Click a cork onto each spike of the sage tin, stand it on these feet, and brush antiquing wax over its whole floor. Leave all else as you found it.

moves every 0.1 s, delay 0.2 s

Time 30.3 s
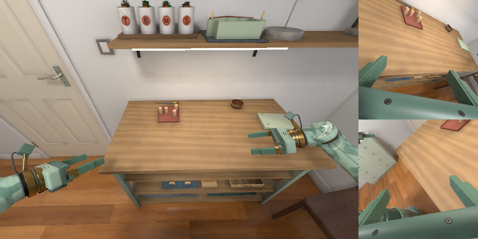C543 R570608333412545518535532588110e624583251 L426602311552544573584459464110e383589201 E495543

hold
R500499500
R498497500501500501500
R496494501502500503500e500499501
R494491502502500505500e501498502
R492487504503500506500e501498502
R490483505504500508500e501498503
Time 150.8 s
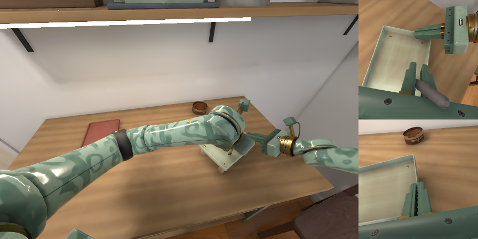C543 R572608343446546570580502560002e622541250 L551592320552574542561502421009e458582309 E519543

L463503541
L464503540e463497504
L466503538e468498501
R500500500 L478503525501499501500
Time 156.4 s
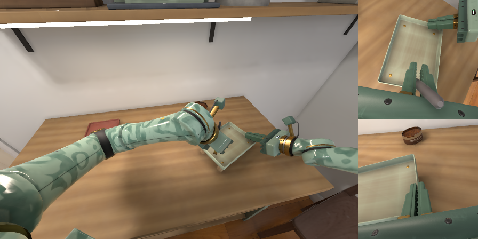C543 R571608344448547571581502558002e622542250 L532592327555574539560498420008e435582311 E519543

hold
L498502503
hold
L498502502501500501510
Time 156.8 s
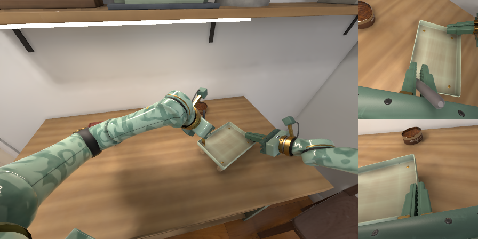C543 R572609344447546571581502559002e622542250 L526592335555574539560498420008e430581310 E519543

L499502502501500502506
L499502501
hold
L499499499501500500500
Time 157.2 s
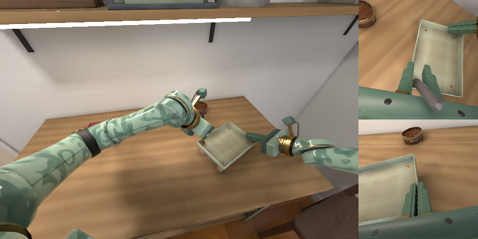C543 R571609344447546571580502559002e622541250 L526593336553575540560499420014e431581310 E519543

L497500497
L494501495
L491501493
L488502491
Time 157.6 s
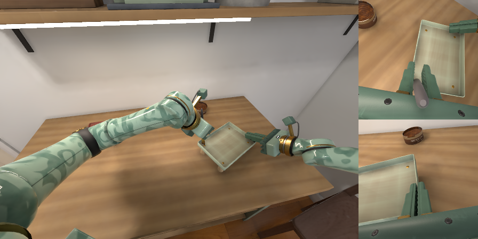C543 R571609344447546571580502559002e622541250 L525593335553574540560500420014e429581310 E519543

L488502491
L491502493
L495501496
L498500498500500500485
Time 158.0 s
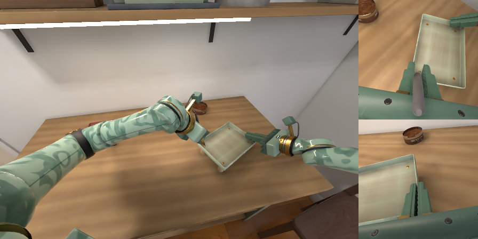C543 R571609344447546571580502559002e622541250 L521593332553574540560500420014e425582309 E519543

hold
hold
hold
hold
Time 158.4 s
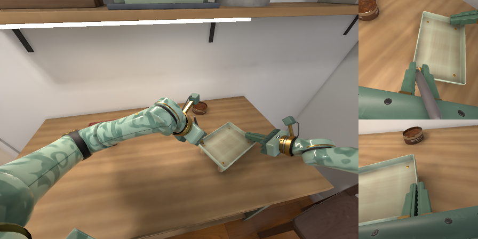C543 R571609344447546571580502559002e622541250 L519594331553574540560500420010e424582308 E519543

hold
L500499500
L500493500
L499484500
L494473503
R500500499500500500528 L487468508499499500500
L473479515494494499500e480484503
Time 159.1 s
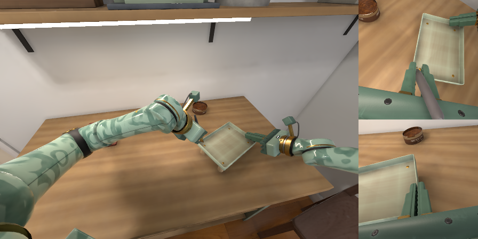C543 R571609344447546571580502559002e622541250 L519591331553574541560500420010e424580310 E519543

R500499499 L461496521489487497500e469492494
R502494497 L455508524483478496500e465493490
R505489493 L454511525478471495500e468490491
R508483488 L454511524476467495500e472489492
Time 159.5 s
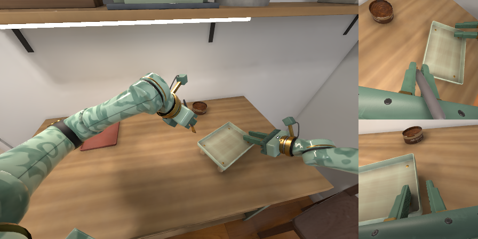C543 R572608343447546571580502559030e622540249 L506583338550577539570490430010e412572310 E519543

R511479485500500500540 L454512524476466496500
R514476482500500500540 L453511524478465497500
R516474478499500500540 L453510524479463497500
R518472475499500500540e509476472 L454509523480462498500
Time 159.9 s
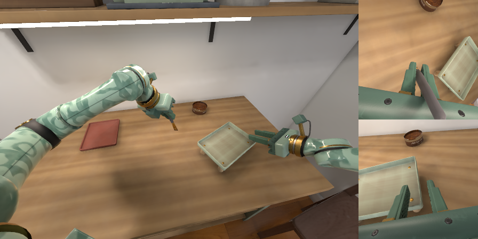C543 R576601338447546571581502559063e626533242 L487588349540586532591466478010e401567306 E519543

R519472474e510480466 L454509523482462499500
R516479479 L454508524484462500500
R510486486 L453506524485461501500
R504494494 L453506524485460501500
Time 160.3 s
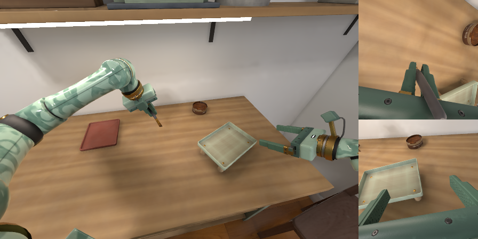C543 R583590328447547571581502559110e630524230 L467592359527593525585465540010e396562304 E519543

L454505524487460502500
L454505523489460503500
L454505522490459504500
L454507522492460505500
